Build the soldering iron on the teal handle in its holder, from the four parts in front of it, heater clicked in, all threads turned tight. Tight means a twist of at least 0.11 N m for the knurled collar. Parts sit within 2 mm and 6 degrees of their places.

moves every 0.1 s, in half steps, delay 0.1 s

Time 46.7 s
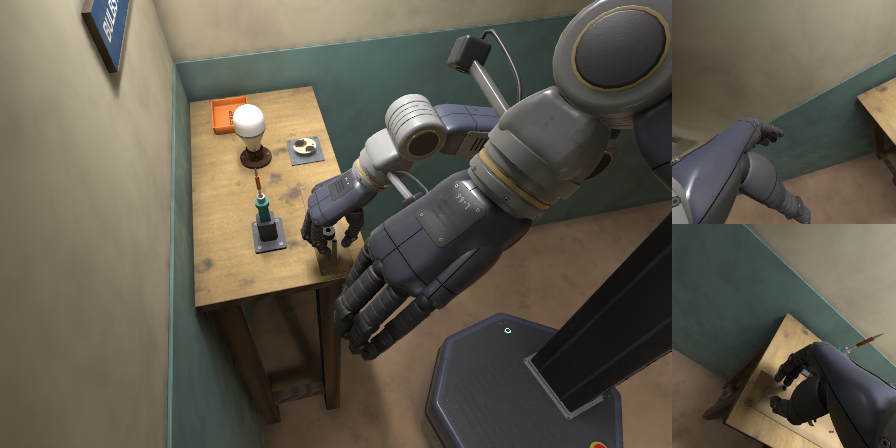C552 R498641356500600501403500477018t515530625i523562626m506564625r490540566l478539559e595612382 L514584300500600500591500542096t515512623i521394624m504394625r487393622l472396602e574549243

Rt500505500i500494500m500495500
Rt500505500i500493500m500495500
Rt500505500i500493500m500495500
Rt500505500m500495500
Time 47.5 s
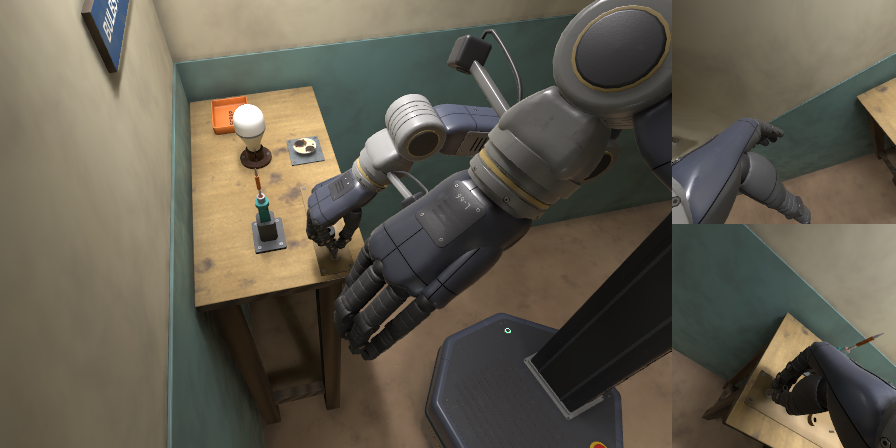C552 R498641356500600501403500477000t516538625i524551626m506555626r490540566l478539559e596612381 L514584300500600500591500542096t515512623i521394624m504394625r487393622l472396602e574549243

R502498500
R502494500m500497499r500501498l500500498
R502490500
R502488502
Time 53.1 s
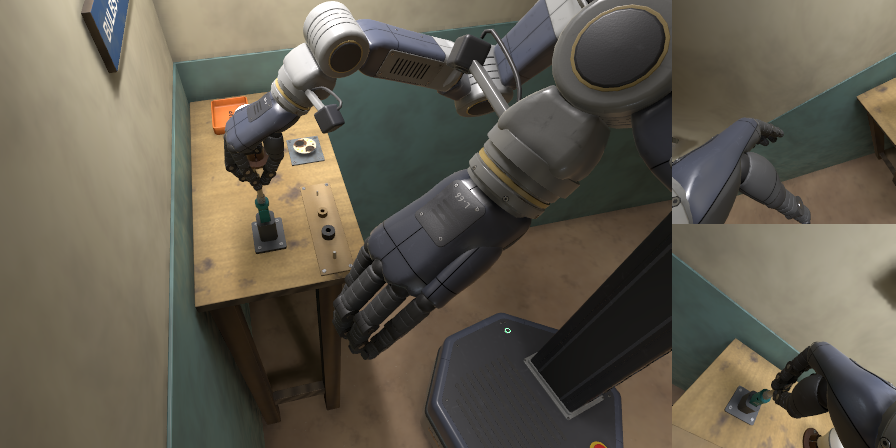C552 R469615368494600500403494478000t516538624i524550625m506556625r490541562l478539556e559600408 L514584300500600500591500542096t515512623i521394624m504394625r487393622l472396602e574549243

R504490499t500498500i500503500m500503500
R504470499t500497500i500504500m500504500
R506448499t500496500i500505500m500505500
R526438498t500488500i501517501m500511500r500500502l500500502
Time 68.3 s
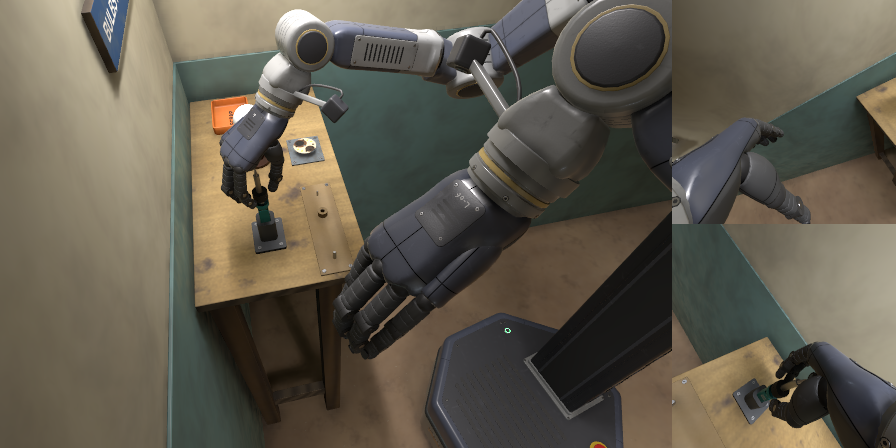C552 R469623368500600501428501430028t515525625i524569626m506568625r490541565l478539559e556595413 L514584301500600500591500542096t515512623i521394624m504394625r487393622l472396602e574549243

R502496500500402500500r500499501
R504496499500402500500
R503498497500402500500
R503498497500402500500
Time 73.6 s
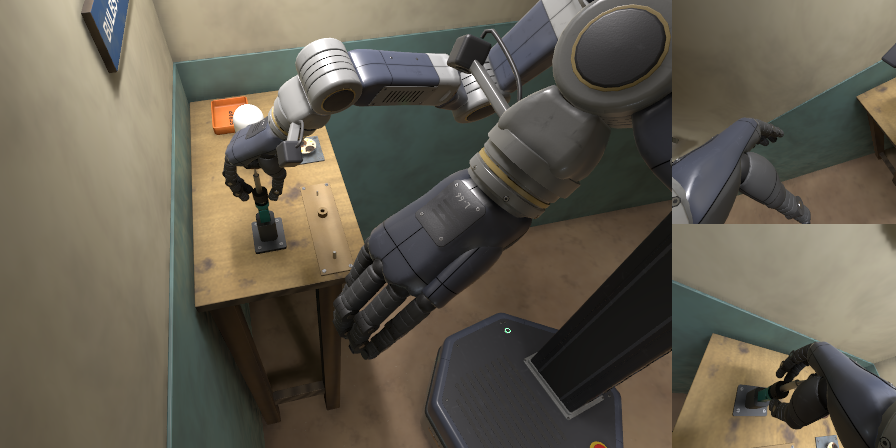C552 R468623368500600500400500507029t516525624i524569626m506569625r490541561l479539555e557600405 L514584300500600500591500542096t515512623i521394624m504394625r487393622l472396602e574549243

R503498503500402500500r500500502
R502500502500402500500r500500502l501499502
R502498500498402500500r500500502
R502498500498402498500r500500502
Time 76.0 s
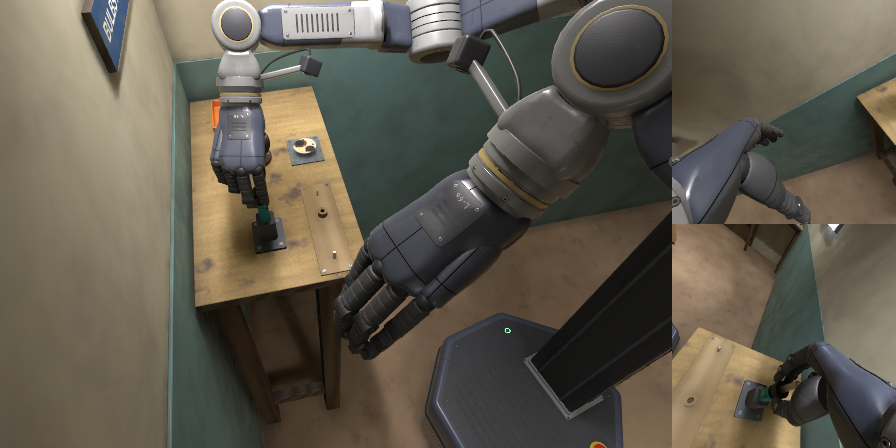C552 R468623368500600501489501401019t514528624i524561626m507562626r490540566l479539559e541581415 L514584301500600500591500542096t515512623i521394624m504394625r487393622l472396602e574549243

R502498500500606502500t502511497
R502498498500606502500r500500497l501501497
R502498498498604500500i499493498r500500497l501500497
R502500498500606500500
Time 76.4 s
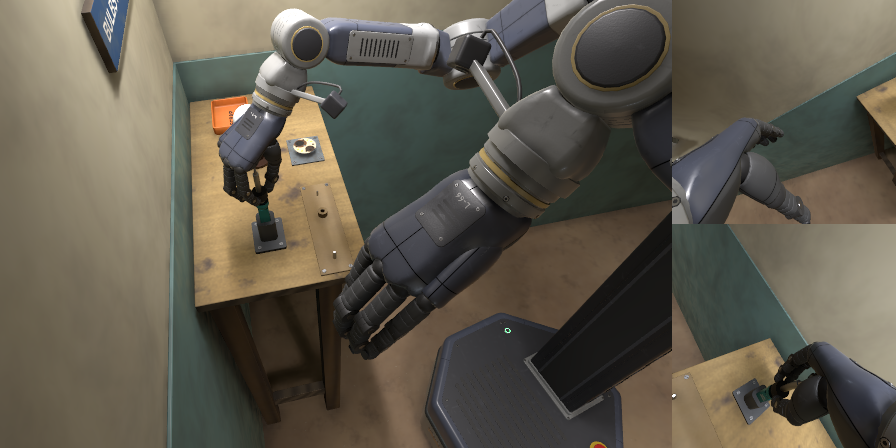C552 R468623368500600501420500440016t515530624i524561626m506562625r490540563l479539556e556594415 L514584300500600500591500542096t515512623i521394624m504394625r487393622l472396602e574549243

R502500500502608500500r500500497l500500498e492518457
R502498500502610500500
R502500500500610500500
R502500500500610500500r500501498l500501498e440482442
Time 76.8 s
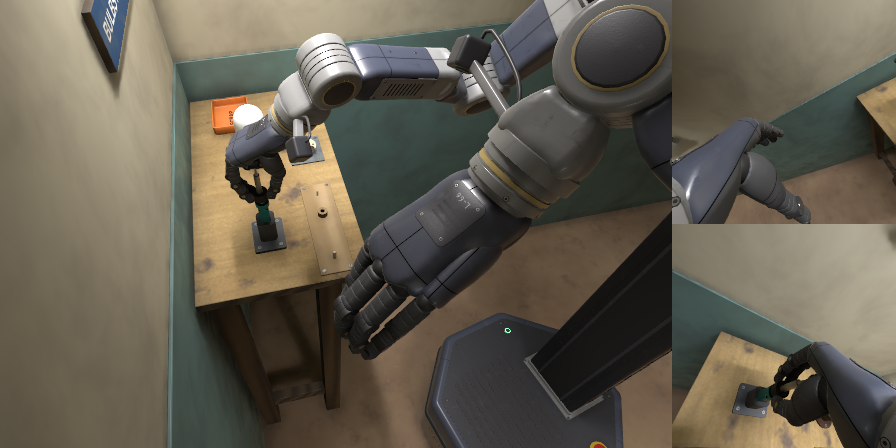C552 R468623368500600500401500517016t514530624i524561625m506562625r490540559l479540554e556599406 L514584300500600500591500542096t515512623i521394624m504394625r487393622l472396602e574549243

R502500500502612500500
R500500500502612500500
R502500500502608498500r500501498l500501499
R504498499502572498500
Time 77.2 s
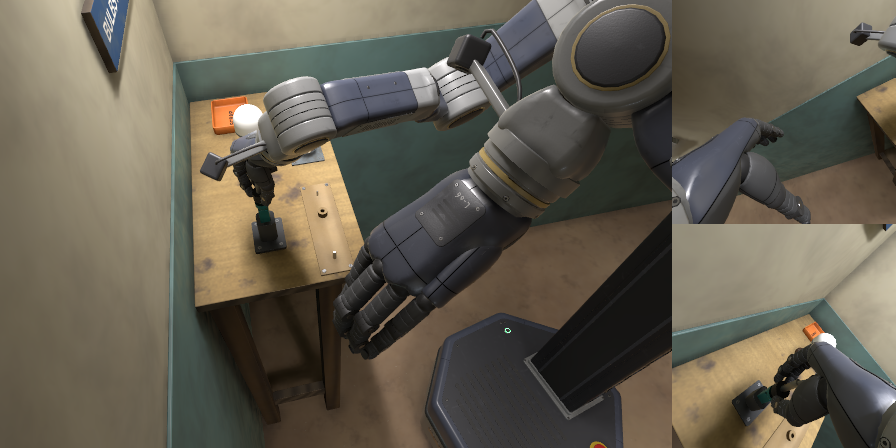C552 R468623368499600499446500584016t514529624i524560625m506561625r490541558l479540552e543594392 L514584300500600500591500542096t515512623i521394624m504394625r487393622l472396602e574549243

R503498497502528498500
Ri499495498r499502499l500501500
hold
hold
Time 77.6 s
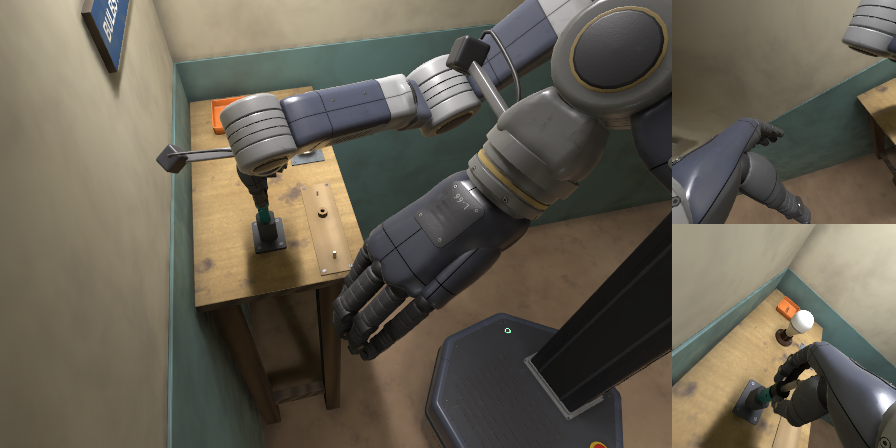C552 R468623368500600500476500597016t514530624i524560625m506562625r490542556l478541551e538590385 L514584300500600500591500542096t515512623i521394624m504394625r487393622l472396602e574549243

hold
hold
R502498500
hold
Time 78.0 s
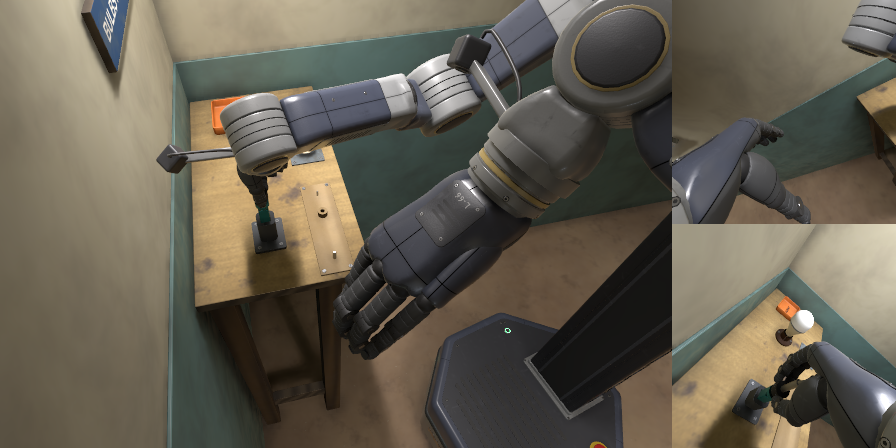C552 R468623368500600500476500597016t514530624i524560625m506562625r490543556l478542551e538590385 L514584300500600500591500542096t515512623i521394624m504394625r487393622l472396602e574549243

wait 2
R502498500500498500500t501506499i499496499m500497499
R502498500500488500500t500501500i500499500m500499500e501500514
R502498500500454500500t500499500i500501500m500501500
R502498502500420500500t500498500i500503500m500503500
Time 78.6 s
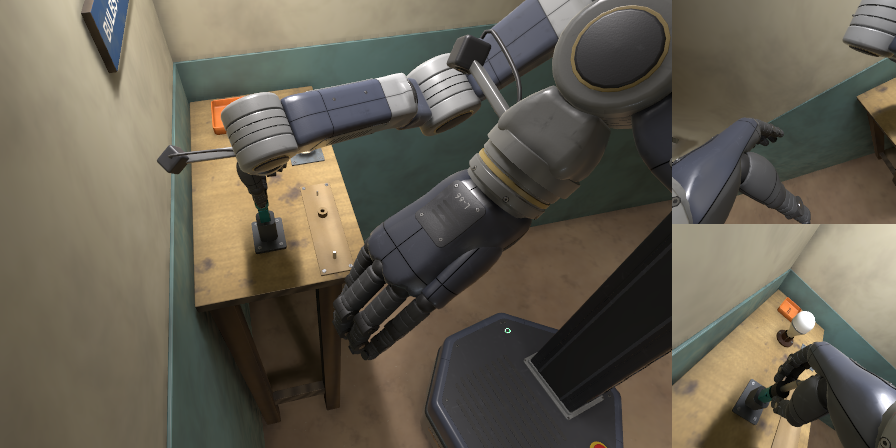C552 R468623368500600500472500596017t514529624i524561625m506562625r490543556l478542551e538590386 L514584300500600500591500542096t515512623i521394624m504394625r487393622l472396602e574549243

R504498501500404500500t500497500i500504500m500504500
R504498501500402500500t500497500i500504500m500504500e557526561
R504498499498402500500t500497500
R504498499498402500500t500499500i500504500m500503500r500499502l500500502e549512553
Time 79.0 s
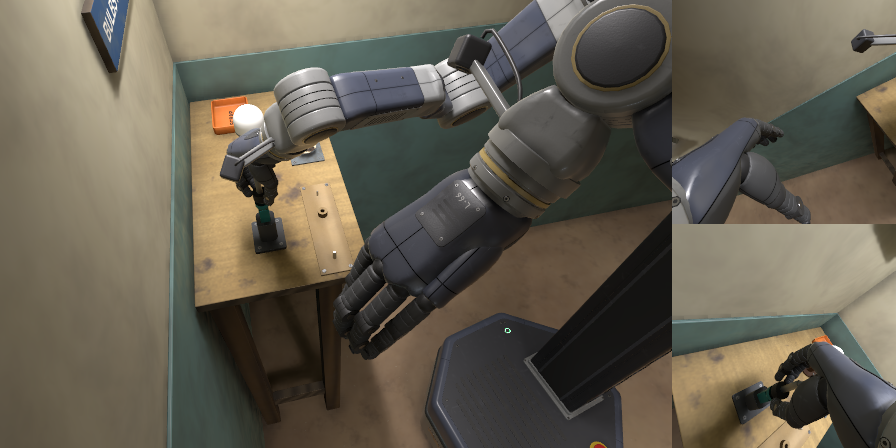C552 R468623368501600500418500558024t514526624i524564625m506566625r490543556l478542551e549597399 L514584301500600500591500542096t515512623i521394624m504394625r487393622l472396602e574549243

R502498500500402502500r500498506l501498505
R502498500500404502500t501501500m501501500r500498504l501497505
R502498500498404500500r500499506l501498505
R502498502498402500500t501500500r500499505l500500503e488466546
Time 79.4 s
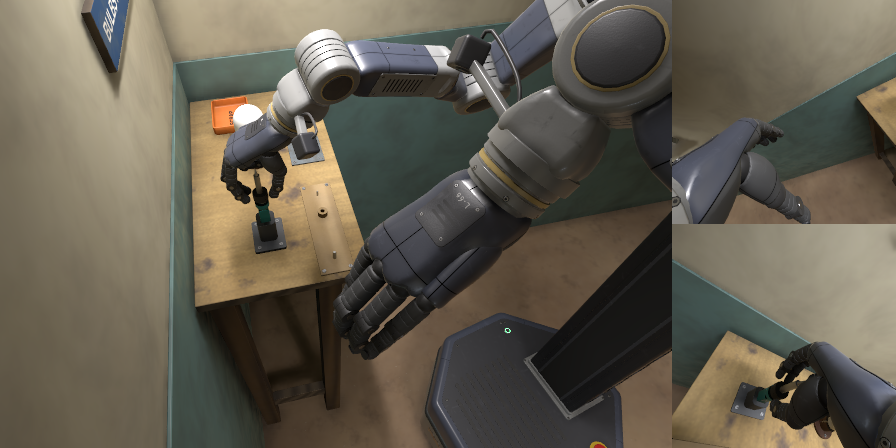C552 R468623368500600501401500488028t514525624i524568625m506568625r490541560l478540555e558598409 L514584300500600500591500542096t515512623i521394624m504394625r487393622l472396602e574549243

R502498502500402500500l500500502
R502498502500402500500r500500502l500500502
R502498500500402500500r500500501
R502496500500402500500
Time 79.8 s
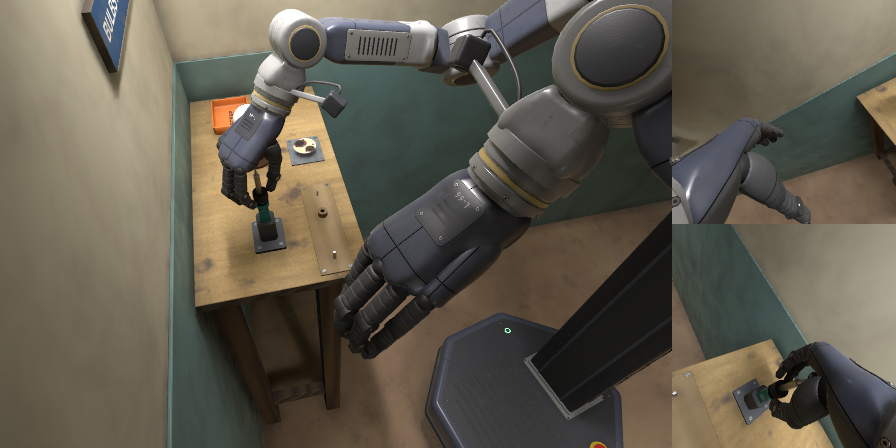C552 R468623368500600501435501424028t515525624i524568625m507568625r490540565l478540558e553590417 L514584301500600500591500542096t515512623i521394624m504394625r487393622l472396602e574549243

R502496500500402500500
R504496499498402500500
R503498497498402500500
R503496497500410500500
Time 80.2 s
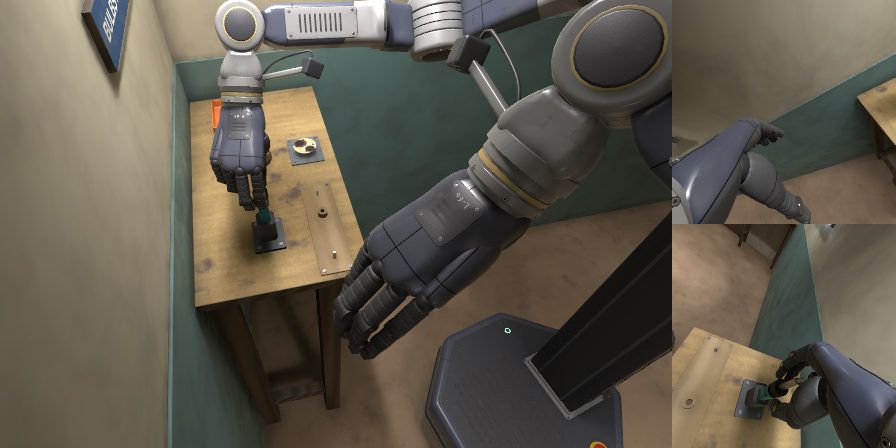C552 R468623368500600500504500400028t515525624i524568625m507568625r490540566l478540559e537578413 L514584300500600500591500542096t515512623i521394624m504394625r487393622l472396602e574549243

R504496499500444500500
R504498499500480500500
hold
hold
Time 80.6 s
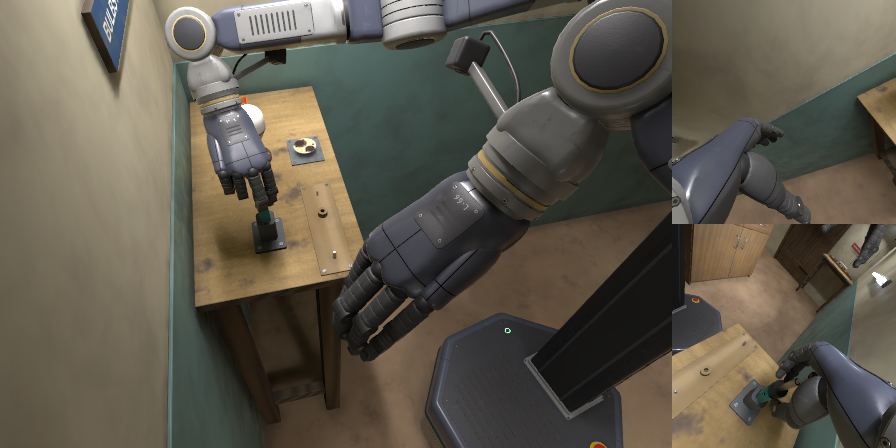C552 R468623368500600499546499411028t515525624i524568625m507568625r490540566l478540559e527568404 L514584300500600500591500542096t515512623i521394624m504394625r487393622l472396602e574549243

hold
hold
R504498499500502500500t500504500i500495500m500495500
R504498499500504500500
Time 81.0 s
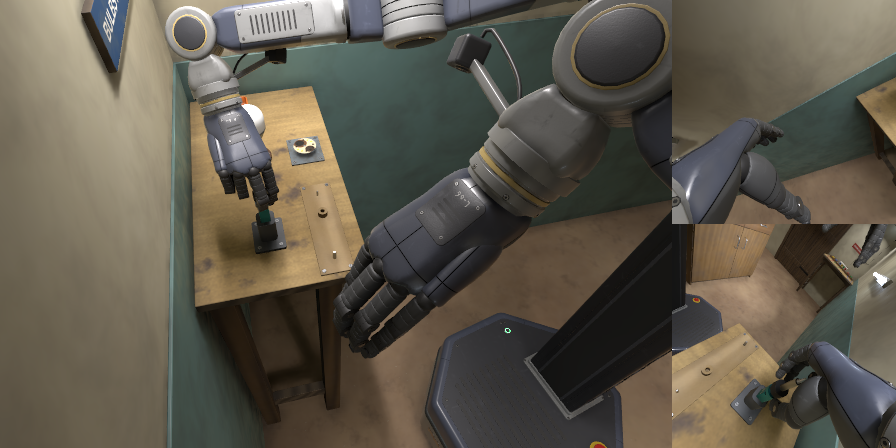C552 R468623368500600500546500411028t515525624i524568625m507568625r490540566l478540559e527568404 L514584301500600500591500542096t515512623i521394624m504394625r487393622l472396602e574549243

R504498499500506502500t500504500i500495500m500495500
R504498499500516502500t500504500i500495500m500495500
R502500502500550500500i500495500m500495500e536532541
R502500502500584500500t500499500i499499500m500499500
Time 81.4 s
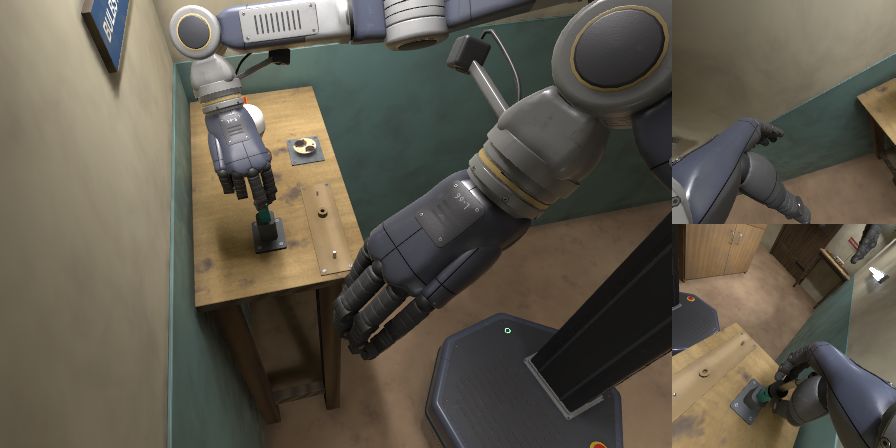C552 R468623368500600500540500408019t515529624i524563626m507563626r490540566l478540559e528570406 L514584300500600500591500542096t515512623i521394624m504394625r487393622l472396602e574549243

R504498501500604500500t501504499i499498499m500498499
R504500501500610500500t501509497i499496498m499496497r500500497l501500498
R504498499500608500500t502512497i499495498m499494497e577558522
R502498498500606500500r500500497l501501497
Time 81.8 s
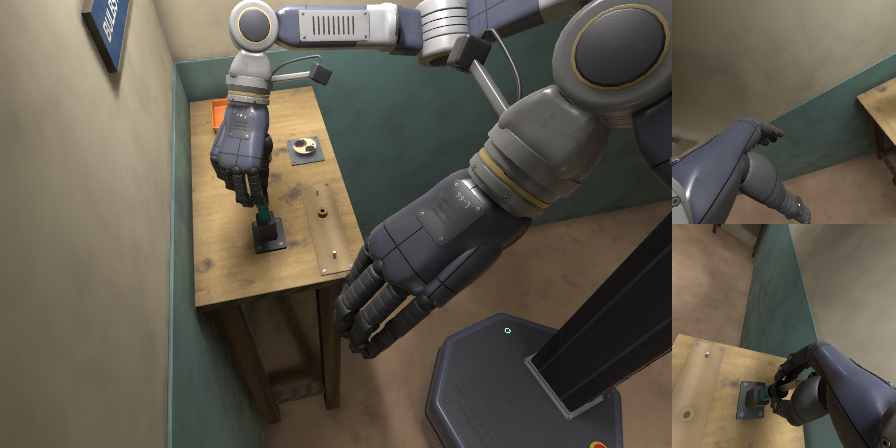C552 R468623368500600501470501405018t515529624i524562625m507562625r490540565l478540559e545584417 L514584301500600500591500542096t515512623i521394624m504394625r487393622l472396602e574549243

R502498498498604500500i499494498r500500497
R503498497500604500500l501500498
R503498497500606500500t501510497r500500497l500500498
R502498498500608500500l500500498
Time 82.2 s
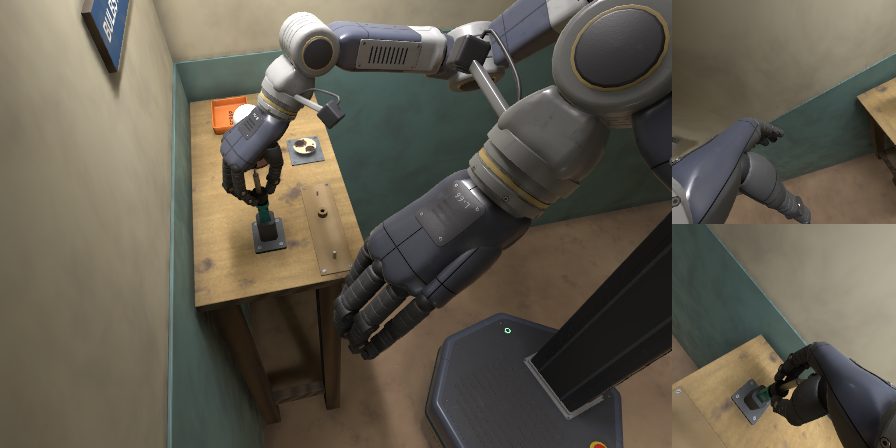C552 R468623368501600500411500455016t515530624i524562625m506561625r490540562l479540556e557595415 L514584300500600500591500542096t515512623i521394624m504394625r487393622l472396602e574549243

R502498500502610500500r500501497l500500498e473508451
R502500500502610500500
R500500500502610500500r500501497l500501498
R502500500502610500500e428472434
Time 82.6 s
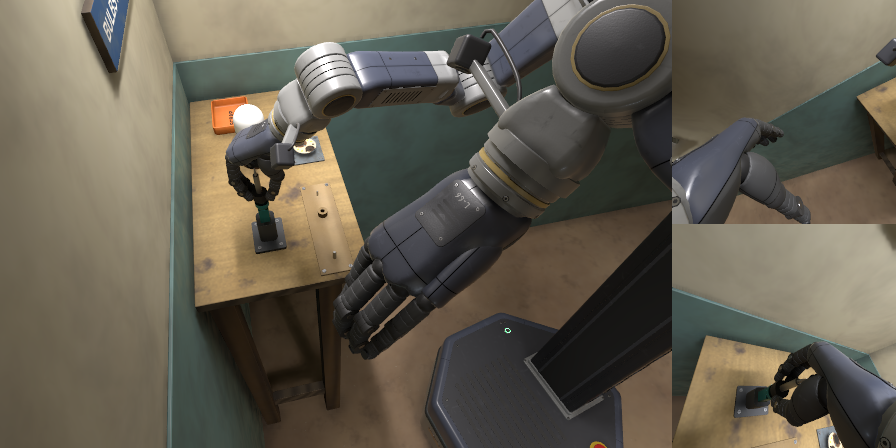C552 R468623368500600499406500535016t515530624i524562625m506561625r490541559l479540553e554598404 L514584300500600500591500542096t515512623i521394624m504394625r487393622l472396602e574549243

R502498498502612498500
R502498500502610498500r500501499l500501499
R503498497502578498500
R505498497502532498500
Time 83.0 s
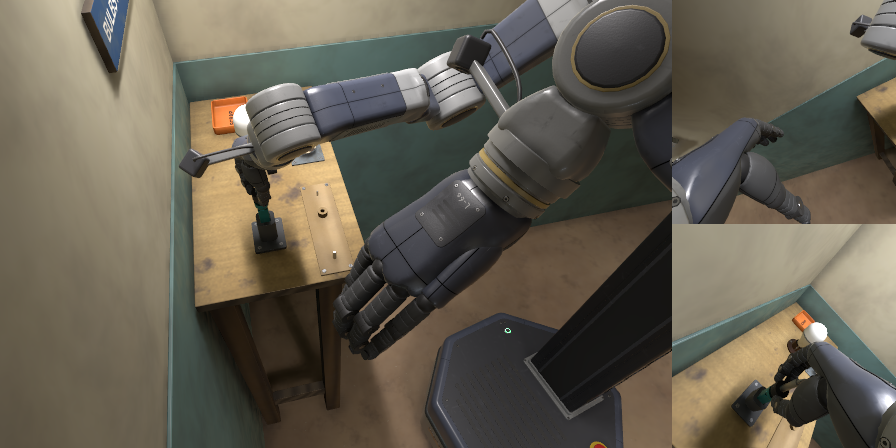C552 R468623368499600499463500593016t514530624i524561625m506561625r490541557l478541552e540592389 L514584300500600500591500542096t515512623i521394624m504394625r487393622l472396602e574549243

hold
hold
hold
hold
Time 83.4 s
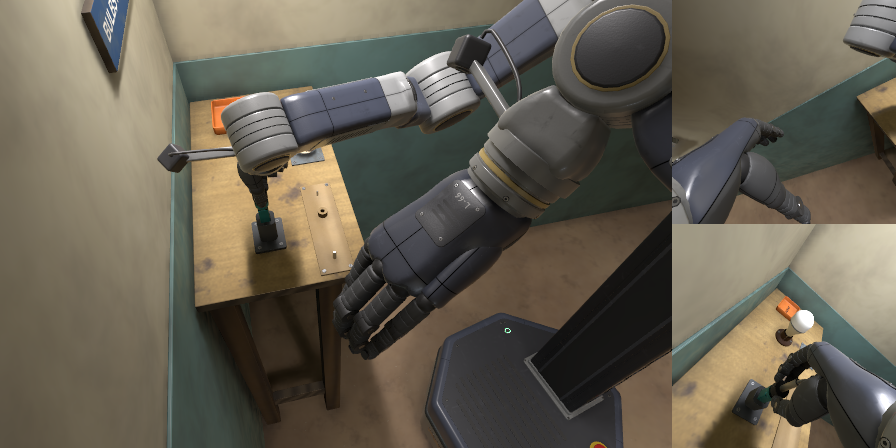C552 R468623368500600500476500597016t515530624i524561625m506561625r490542556l478542551e538590386 L514584301500600500591500542096t515512623i521394624m504394625r487393622l472396602e574549243

R502498500500498500500t501507498i499497499m500497499r500501500
R502498500500488500500t500502500i500499500m500499500r500501500
R502498500500454500500t500499500i500501500m500501500r500499500e520514534
R502498502500420500500t500497500i500502500m500503500r500499500
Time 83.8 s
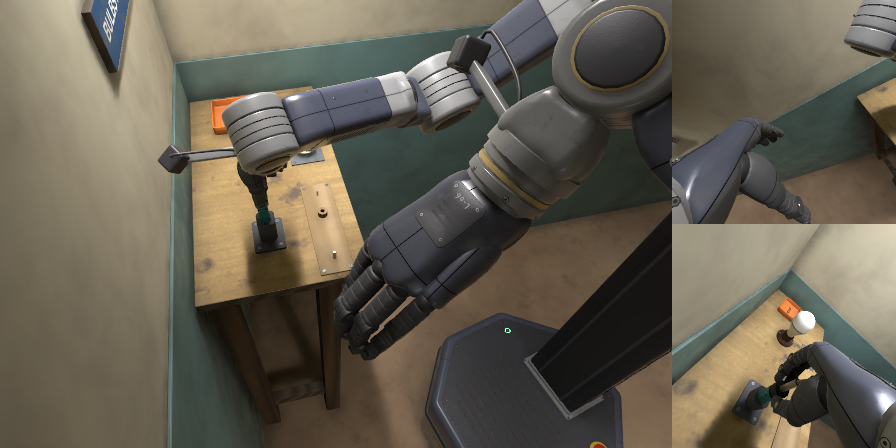C552 R468623368500600500472500596017t515529624i524562625m506561625r490543556l478542551e538590386 L514584300500600500591500542096t515512623i521394624m504394625r487393622l472396602e574549243

R504498501500404500500t500497500i500504500m500504500
R504498499500402500500t500497500e555526563
R504498499500402500500m500502500
R502498500500402500500t500499500i500503500m500503500r500500503l501498502
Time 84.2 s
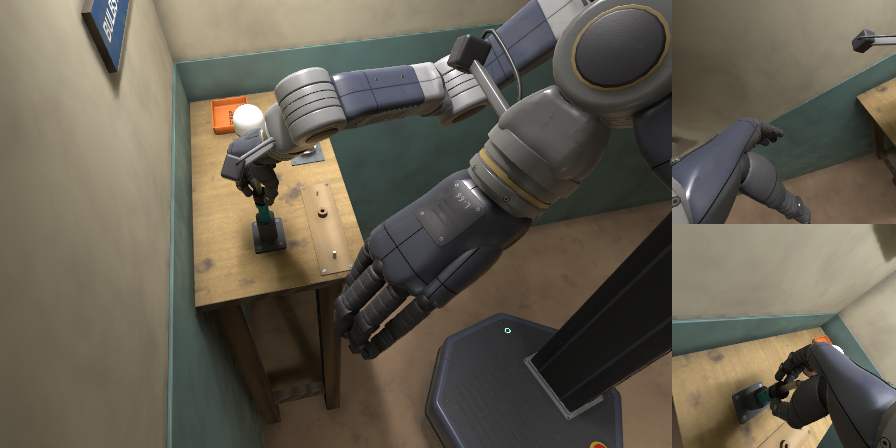C552 R468623368500600500418500558024t515526624i524565625m506565625r490542556l478542551e549596400 L514584301500600500591500542096t515512623i521394624m504394625r487393622l472396602e574549243

R502498500498404500500r500499504l500499503e540502549
R502498502498404502500r500499508l501498505
R502498502500402502500l500499503
R502498502500402500500
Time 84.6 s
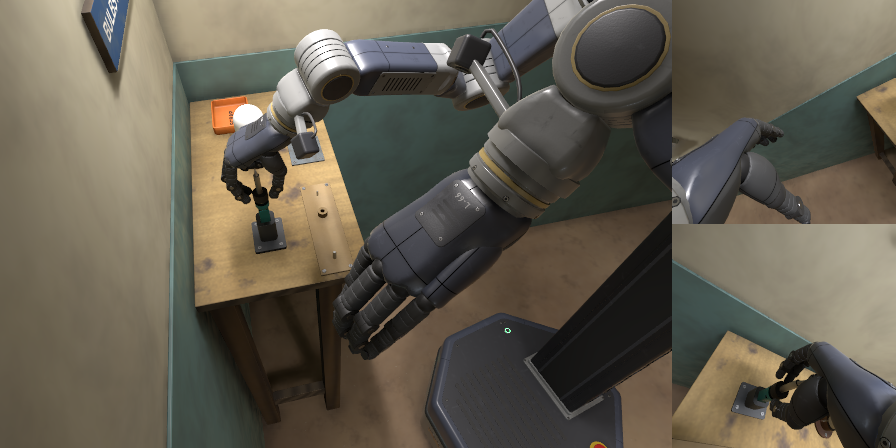C552 R468623368500600500401500488028t515525624i524568625m506568625r490541561l478541554e558597410 L514584300500600500591500542096t515512623i521394624m504394625r487393622l472396602e574549243

R502498502500402498500r500500502l500500502
R502498500500402500500
R502498500498402500500r500500501
R504498499498402498500l500500502
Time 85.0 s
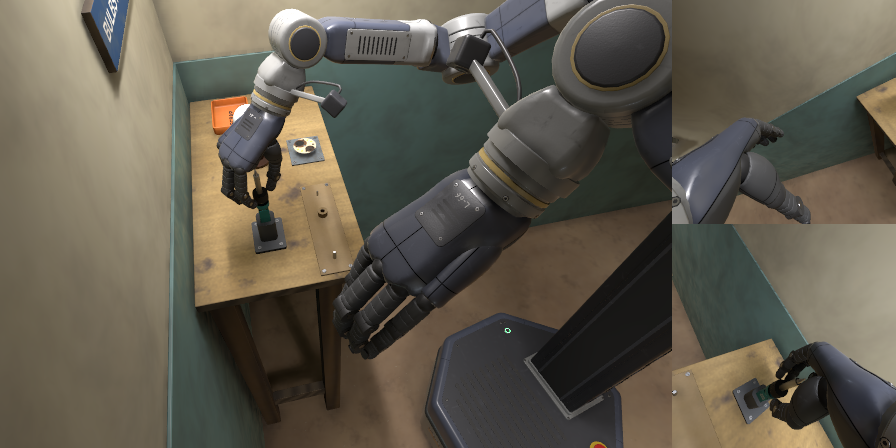C552 R468623368500600501435501424028t515525624i524568625m506568625r490540565l478540557e553590418 L514584301500600500591500542096t515512623i521394624m504394625r487393622l472396602e574549243

R502496500500402500500e422436483
R502496498500402500500
R504496499500402500500l501499501
R503496497498410500500
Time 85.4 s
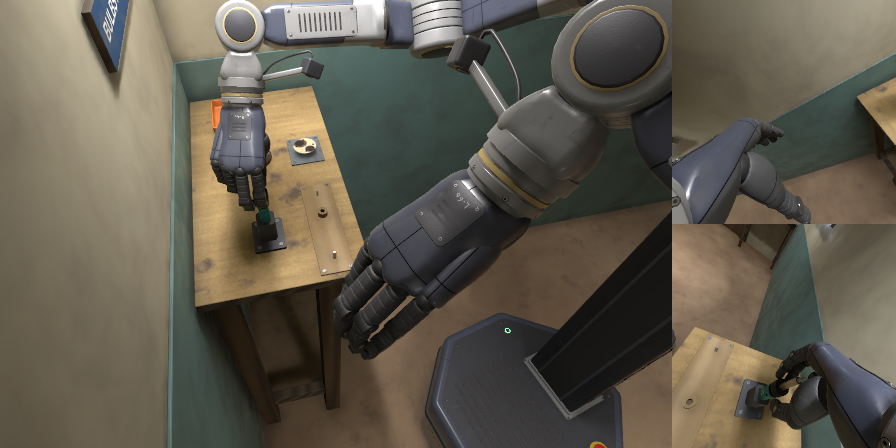C552 R468624369500600501504501400028t515525624i524568625m506568625r490540566l478540559e537577414 L514584301500600500591500542096t515512623i521394624m504394625r487393622l472396602e574549243

R504496499498444500500
hold
hold
R504498501
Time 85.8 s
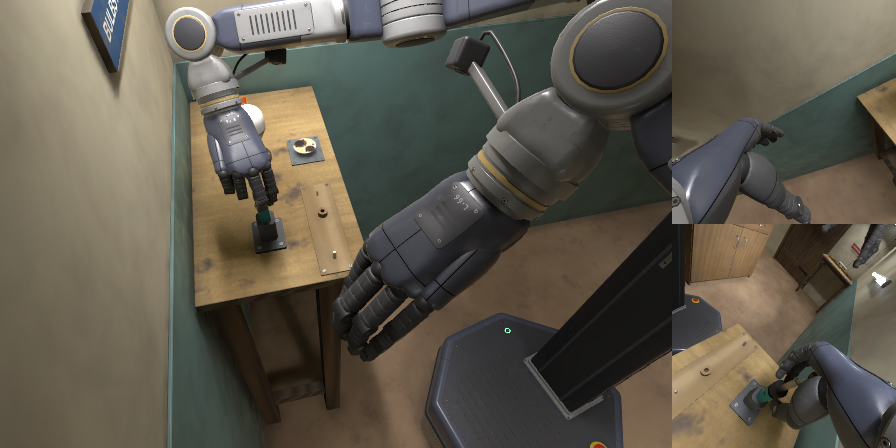C552 R468623368500600499546499411028t515525624i524568625m506568625r490540566l479539560e527568405 L514584300500600500591500542096t515512623i521394624m504394625r487393622l472396602e574549243

Rt500503500i500497500m501496500
Rt500504500i500496500m501495500
R503500497502504502500i500496500
R504498499500506502500t500503500i500496500m500495500
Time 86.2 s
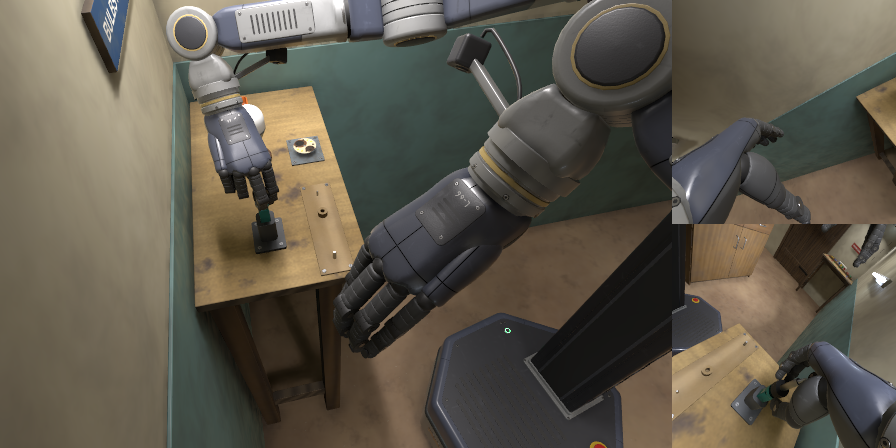C552 R468623368500600499546499411023t515527624i524566625m507565625r490540566l479539560e527568405 L514584301500600500591500542096t515512623i521394624m504394625r487393622l472396602e574549243

R504498501500514500500t500503500i500496500m500495500
R502500502500550500500t500501500i500496500m499500500e533530540
R504500499500586500500t501500500i499500500m500499500
R504498501500604500500t501504499i499499499m500497498l500500499
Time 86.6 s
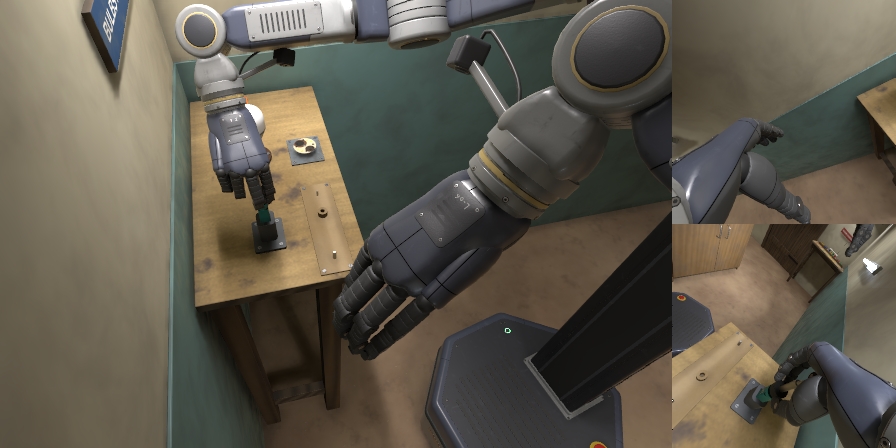C552 R468623368500600500529500404018t514529624i524562625m507562626r490540566l479539560e531572410 L514584300500600500591500542096t515512623i521394624m504394625r487393622l472396602e574549243

R504498501500608500500t502509498i499497499m500494498r500500497l500500498
R502498500500608500500t501512497i499495498m499492497l501500497e575556524
R502498498500606500500t501510497
R503498497498602500500i499494498r500500497l501500497
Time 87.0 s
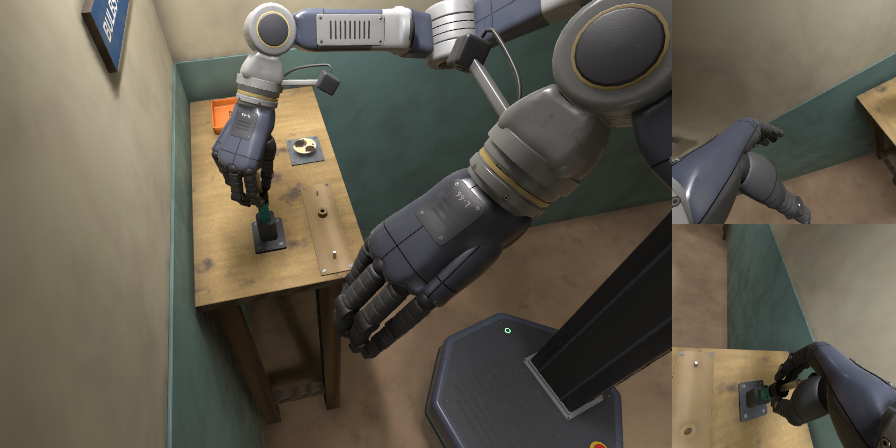C552 R468624369501600501451501413017t515530624i524563625m506562625r490540564l479539558e549586419 L514584301500600500591500542096t515512623i521394624m504394625r487393622l472396602e574549243

R503498497500600502500i499495499
R502498498500602500500r499500497l500500497
R502498498500604500500t500510498r499500497
R502498500502606500500e476510450
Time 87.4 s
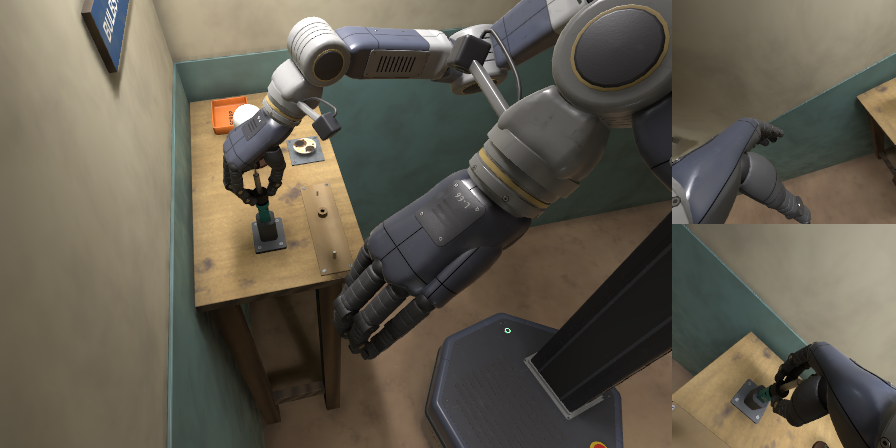C552 R468624368500600500404500472017t515530624i523562625m506561625r491540561l480539555e558596414 L514584301500600500591500542096t515512623i521394624m504394625r487393622l472396602e574549243

R502498500502608500500r500501497l500501498
R502500500502610500500e440486442
R502500500502610500500
R502500500502610498500
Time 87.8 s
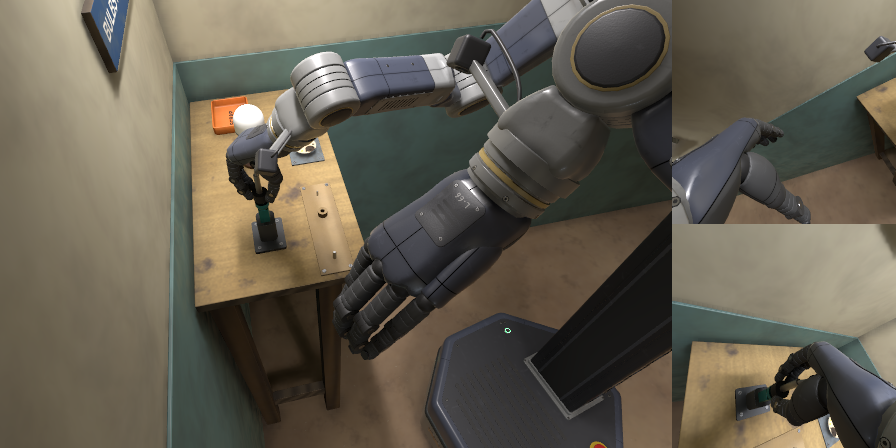C552 R468624368500600499413500550017t515529624i523561625m506561625r490541558l479540552e550596403 L514584300500600500591500542096t515512623i521394624m504394625r487393622l472396602e574549243

R502500500502612498500t500511497r500501499l500501499
R503498497502586498500
R505498497502540498500e471476470
Rm500494498r500501499l500501499
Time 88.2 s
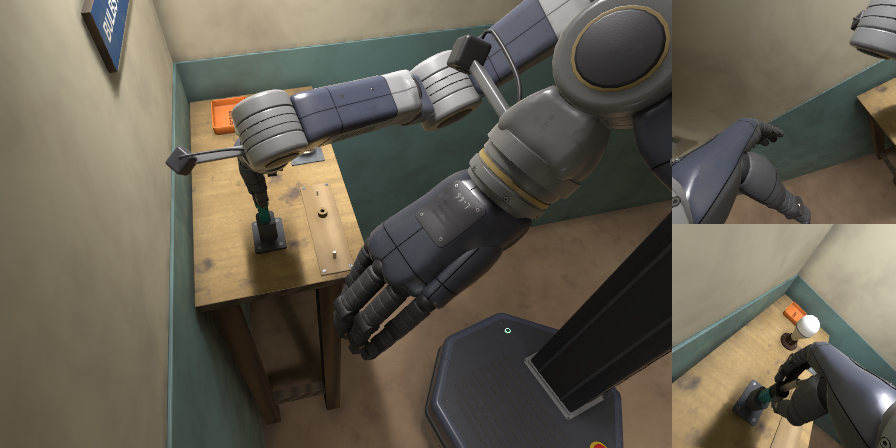C552 R468624368499600500472500596017t514529624i523561625m506561625r490541557l478541551e538590387 L514584300500600500591500542096t515512623i521394624m504394625r487393622l472396602e574549243

R504498501500502500500
hold
hold
hold
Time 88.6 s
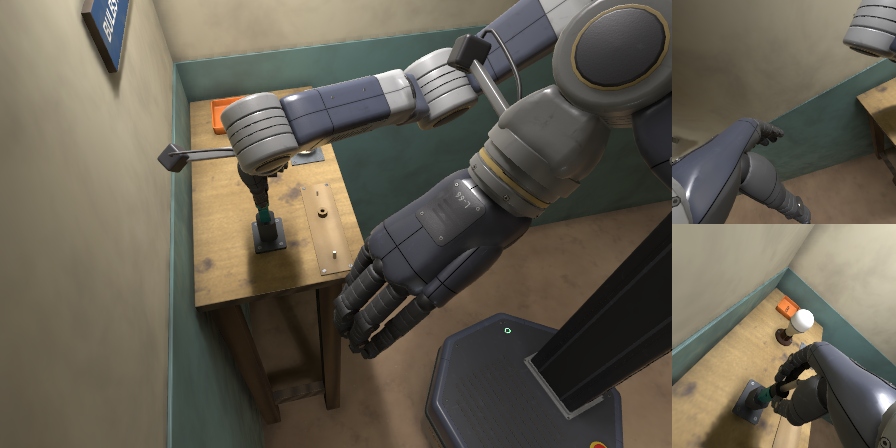C552 R468624368499600500477500597017t514530624i523561625m506561626r490542556l478542550e537589387 L514584301500600500591500542096t515512623i521394624m504394625r487393622l472396602e574549243

R502498500500496500500t501505499i500498500m500497499
R502498500500486500500t501500500i500499500m500499500
R502498502500454500500t500498500i500501500m500502500
R504500501500420500500t499497500i500503500m500503500
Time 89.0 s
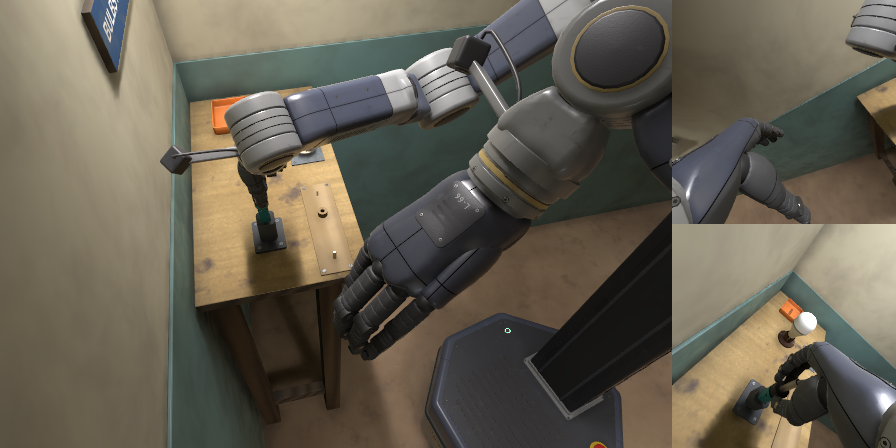C552 R468623368500600500467500595018t515529624i524562626m506562626r490542556l478542550e537590388 L514584300500600500591500542096t515512623i521394624m504394625r487393622l472396602e574549243

R504498501500404500500t499497500i500504500m500504500e552528566
R504498499500402500500t499496500i500505500m500504500
R504498499500402500500t500498500m500505500r500499502l500499501
R502498500500404500500r500497503l500499503e549510555
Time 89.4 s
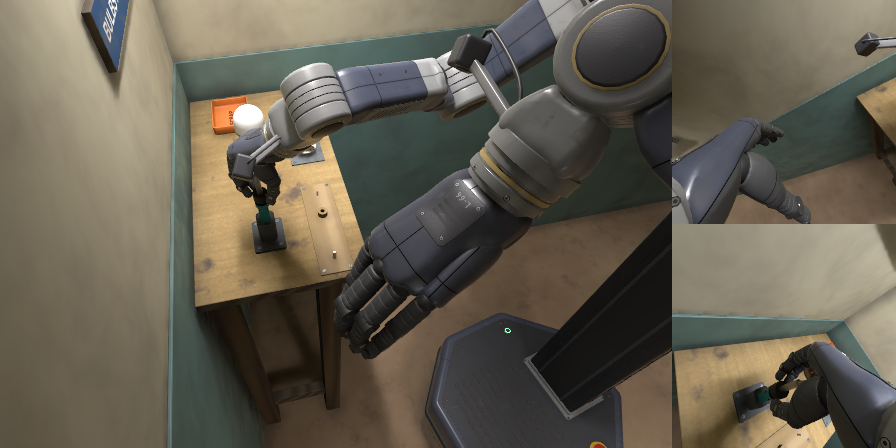C552 R468624368501600500413501550026t514525624i524566625m506566626r490542556l478542550e548596401 L514584301500600500591500542096t515512623i521394624m504394625r487393622l472396602e574549243

R502498500500404502500t501501500i500501500r500499506l500499503
R502498500500402502500i500501500r500499504l501499506
R502498502498402500500r500500503l500500504e507478550
R502498502498402500500r500501504l500500502
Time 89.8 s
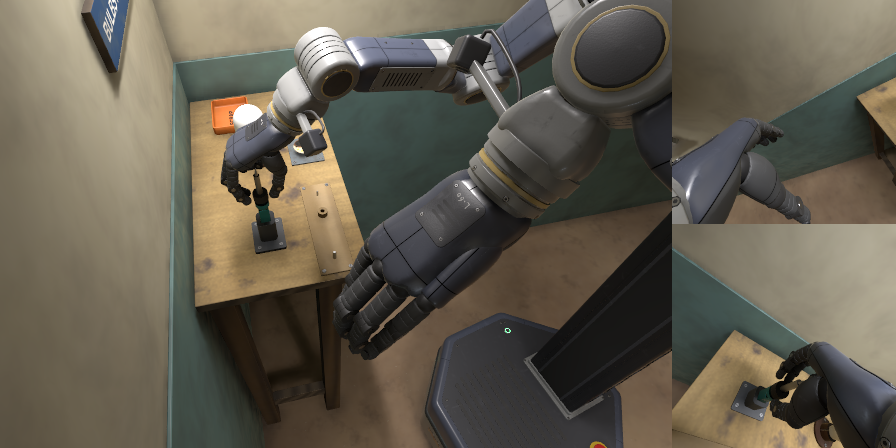C552 R468624368500600501402500478028t514525624i524568625m506569626r490540561l478540555e557597412 L514584300500600500591500542096t515512623i521394624m504394625r487393622l472396602e574549243

R502498502500402500500r500501504l500500502
R502498502500402500500m501499499
R502496500500402498500r500500502
R502496500500402498500r500499501l500500501
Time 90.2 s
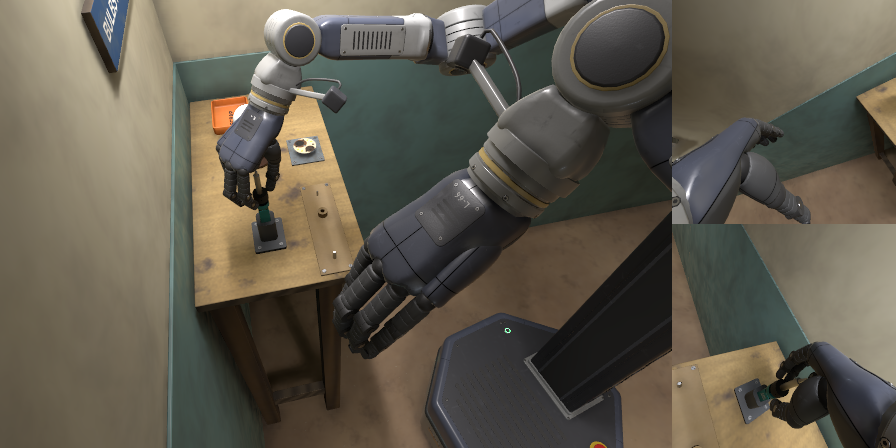C552 R468624368500600501451501413028t514525624i524568625m506568625r490541565l478540558e549586420 L514584301500600500591500542096t515512623i521394624m504394625r487393622l472396602e574549243

R502496500498402500500
R504496499498402500500l501499501
R503498497500402502500l501499501
R503498497500410502500
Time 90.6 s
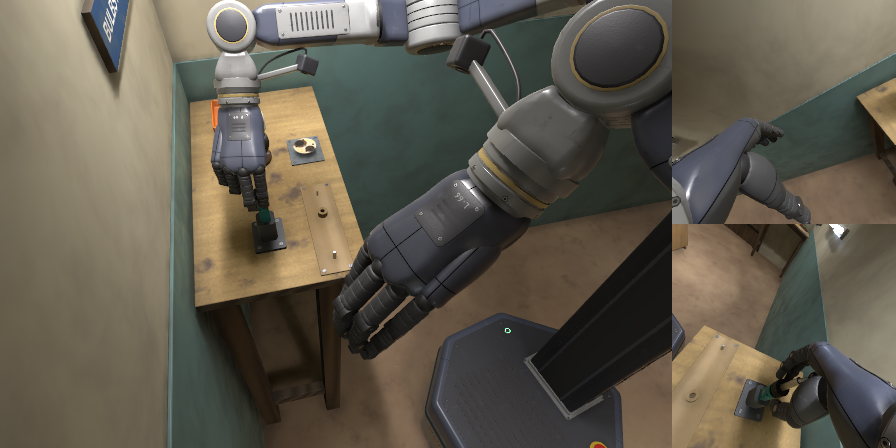C552 R468624369500600500514500401028t514525624i524568625m507568625r490540566l479539559e537577415 L514584301500600500591500542096t515512623i521394624m504394625r487393622l472396602e574549243

R504496499500444500500
R504496499500480500500
hold
hold
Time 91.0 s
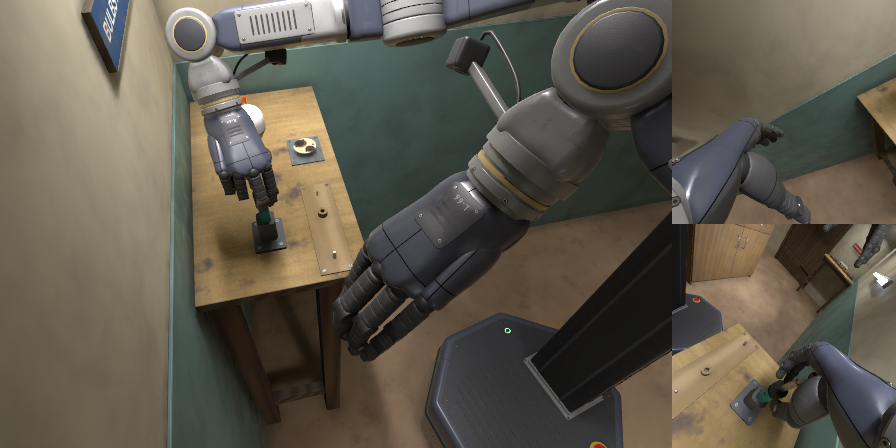C552 R468623368500600500547500411028t514525624i524568625m507568625r490540566l479539559e527568405 L514584300500600500591500542096t515512623i521394624m504394625r487393622l472396602e574549243

hold
hold
hold
R504500499
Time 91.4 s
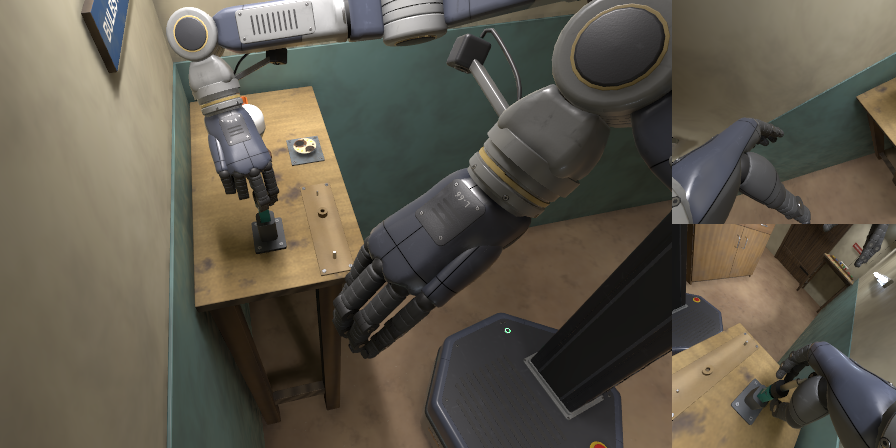C552 R468623368500600500546500411028t514525624i524568625m507568625r490540566l479539559e527568405 L514584301500600500591500542096t515512623i521394624m504394625r487393622l472396602e574549243

hold
hold
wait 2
R504498499500502500500t501505500i500495500m500496500
R504498499500504500500
